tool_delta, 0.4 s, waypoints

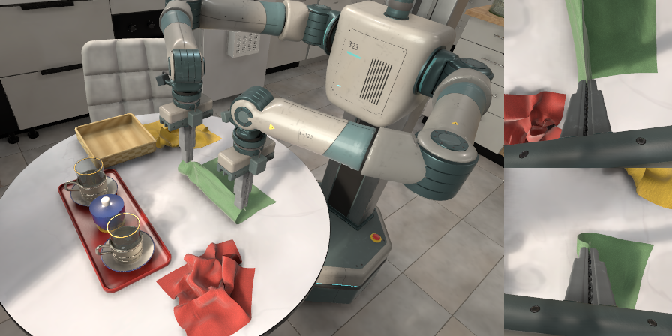R -112 600 736, -1 100 0, 73 1 69, 2. L 38 601 580, 0 100 -1, 72 1 69, 2. Camera 1409, 7 64 76, 99 -11 0

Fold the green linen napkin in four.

R501537509500500500498 L500538508499500500498
